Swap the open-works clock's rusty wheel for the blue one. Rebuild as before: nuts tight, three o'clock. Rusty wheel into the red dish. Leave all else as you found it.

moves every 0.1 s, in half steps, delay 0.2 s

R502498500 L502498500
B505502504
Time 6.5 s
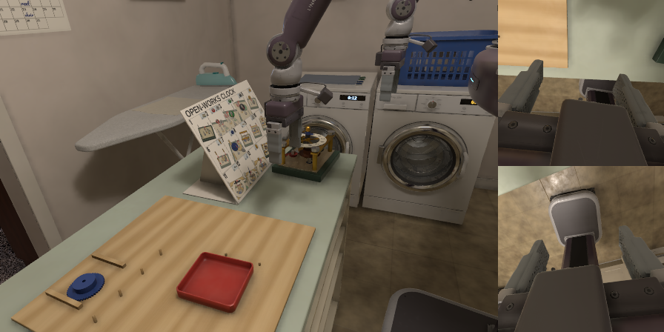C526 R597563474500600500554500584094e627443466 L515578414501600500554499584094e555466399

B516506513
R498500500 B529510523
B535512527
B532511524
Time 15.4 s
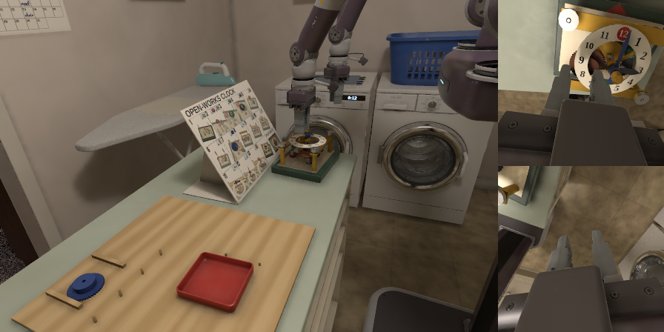C526 R574579527500600500485500599029e601463502 L534590473500600500552500585028e561480436

L502544498
L503540496
L501524496
hold
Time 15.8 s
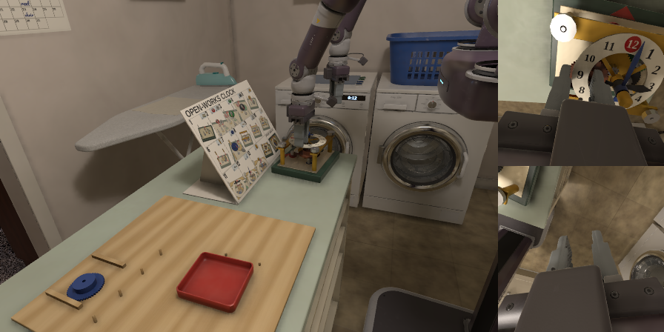C526 R574579527500600500485500599029e601463502 L534600474500600500552500585028e560488438

L500498498
L502498498500500500472
hold
hold
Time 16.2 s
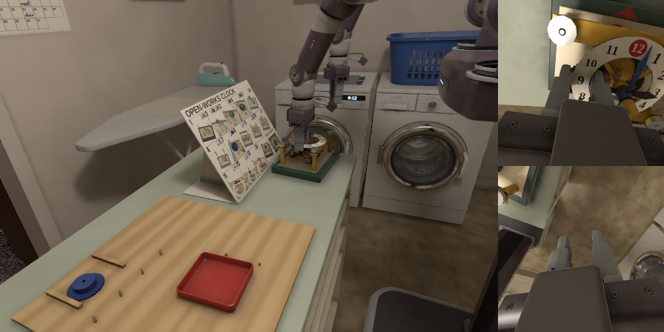C526 R574579527500600500485500599029e601463502 L535601474500600500552500585024e560489438

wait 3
L501494496498500502500
L498490498495500505500
L498486498493500507500
L500486498491500506500
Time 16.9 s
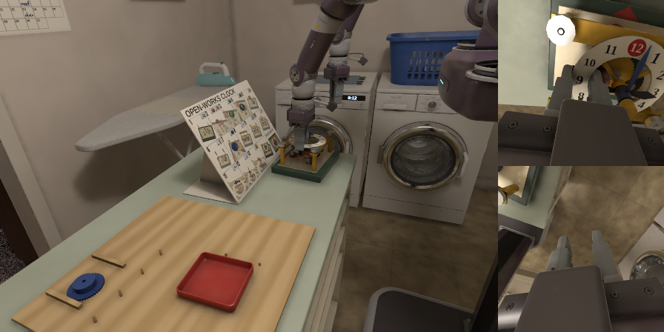C526 R574579527500600500485500599029e601463502 L534601474499600499552501585023e561489439

L500486498493500505500
L500484498493500505500
L500482498
hold
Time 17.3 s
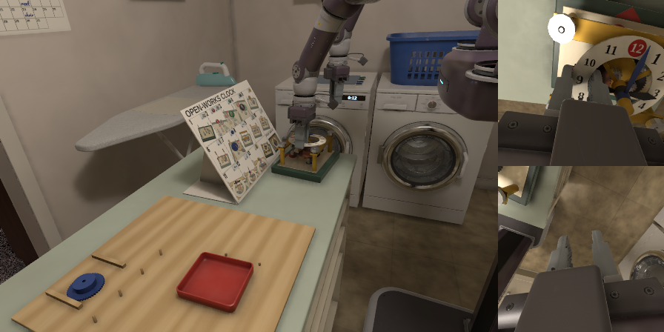C526 R573579528500600500485500599029e601463502 L534600474495600492552510585024e563489440

L500488498
hold
hold
L500496498507500497500
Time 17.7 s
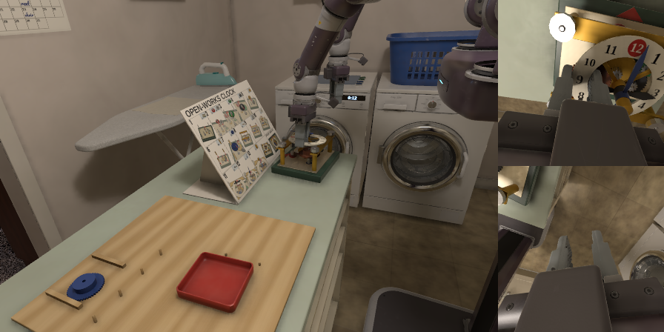C526 R574579527500600500485500599029e601463502 L534599474495599491552511585023e563489440

L500504498511500494500
L500508498514500492500
L500510498512500492500
L500508498
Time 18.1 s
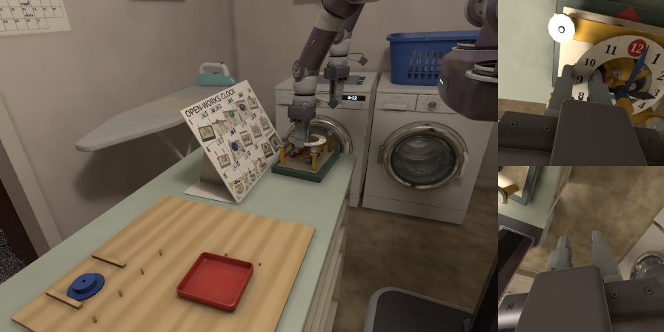C526 R574579527500600500485500599029e601463502 L534600474498600497553504585023e561489439

L501504496502498498510
L501500496502498500505
L503496494
L503474496
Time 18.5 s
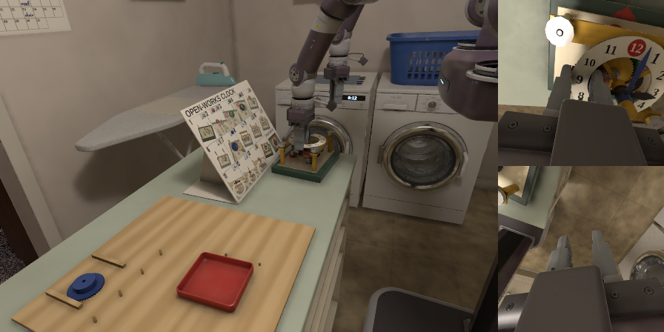C526 R574579527500600500485500599029e601463502 L534601474500600500553500585033e560489438

L503448496
L503428496
L502426498498502500500
L509448508498512500500
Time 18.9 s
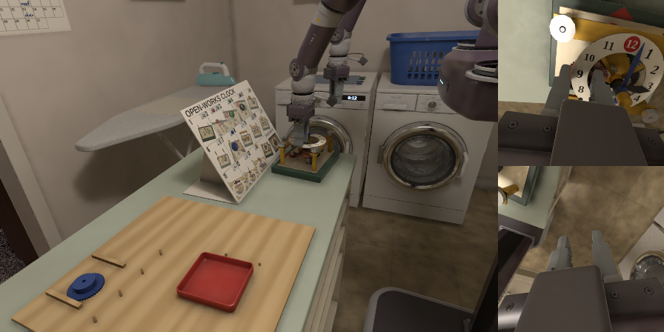C526 R573579527500600500485500599029e601463502 L534594474500600501552500585028e561481436

L517476518500522500500
L521492527500528500500
L525500531500532500500
L527504532500532500500
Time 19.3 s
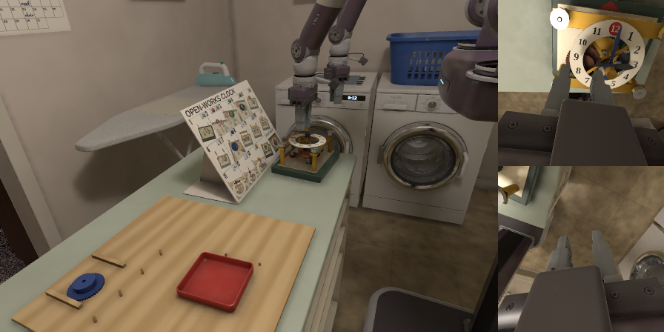C526 R574579527500600500485500599029e601463502 L537585477500600501561500579028e564477437

L525504527500530500500
L515500515500520500500
hold
hold
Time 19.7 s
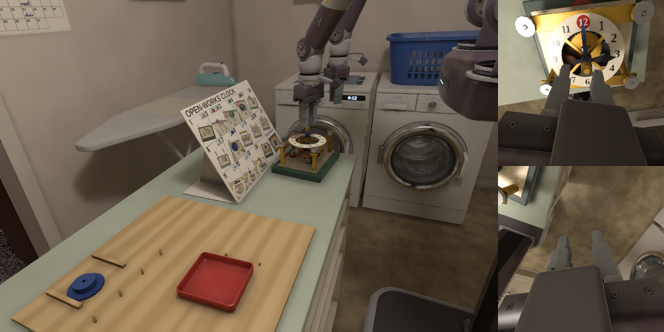C526 R574579527500600500485500599029e601463502 L542585483500600500578500563028e567480440

hold
L496516499
L496532501
L496524499
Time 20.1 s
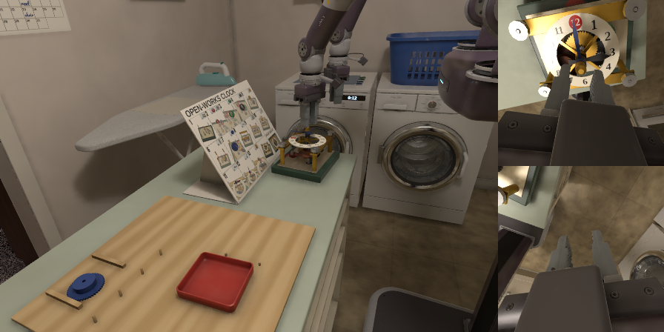C526 R574579527500600500485500599029e601463502 L542586484500600500578500562028e567481441

L498506498
hold
L503498496500500500472
hold
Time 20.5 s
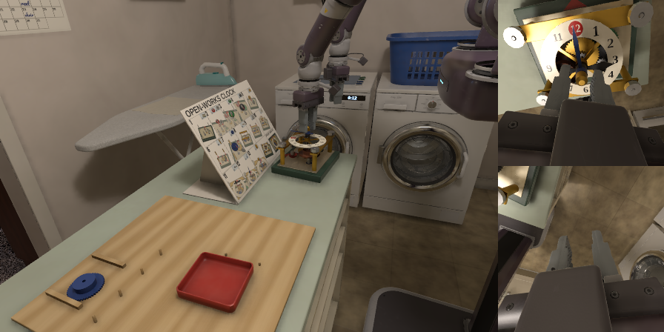C526 R573579527500600500485500599029e601463502 L541590484500600500578500562028e566484441

L500498498
hold
hold
hold
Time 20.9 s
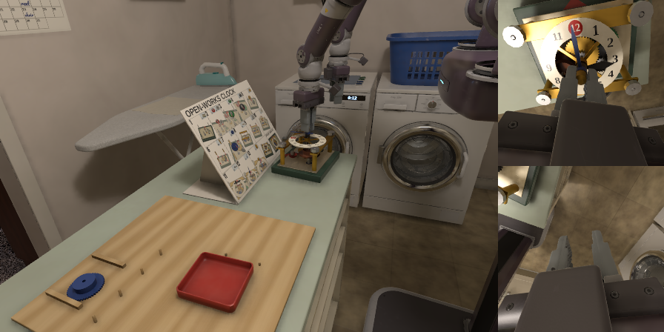C526 R574579527500600500485500599029e601463502 L541590484500600500578500562014e566484441

L500486498
L499476494
L499476473500498500500
L498482447500496500500
L498492416500496500500
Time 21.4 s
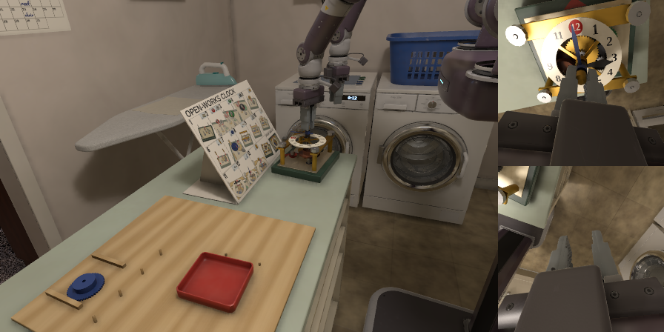C526 R574579527500600500485500599029e601463502 L541587483500600500578500562014e566480440

L496498395500496500500
L495502387500494500500
L495504389498494500500
L496514391498494500500
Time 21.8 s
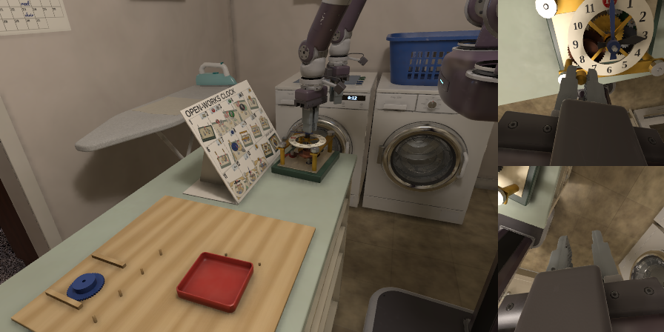C526 R574579527500600500485500599029e601463502 L540586465500600501576500565014e563471431

L498528396498494500500
L498556414498494500500
L498582435498494500500
L498598455500492500500
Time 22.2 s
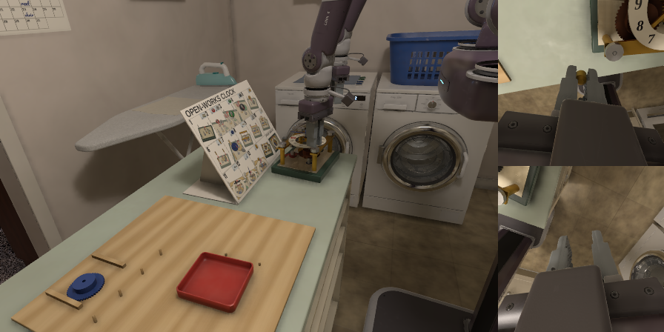C526 R574579527500600500485500599029e601463503 L539591443500600501573499568014e557471423

L499602471
L500592480500494502500
L501576484
L502556490502498500500
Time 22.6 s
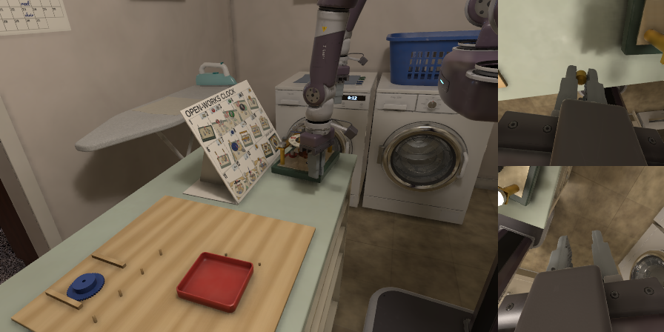C526 R573579527500600500485500599029e601463502 L538612435501600500570499571014e550488424

L503536496
L500516498
L500504500
hold
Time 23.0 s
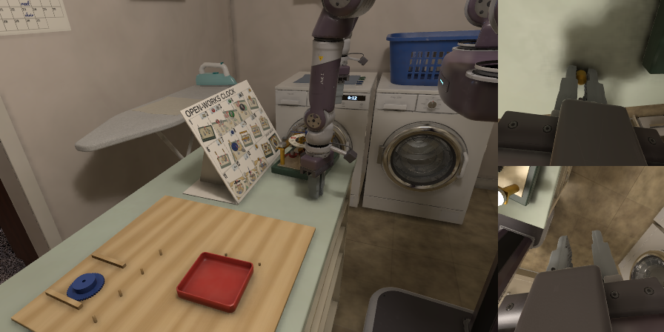C526 R574579527500600500485500599029e601463502 L538622433501600500569499573014e549496424

hold
L500500498
hold
hold
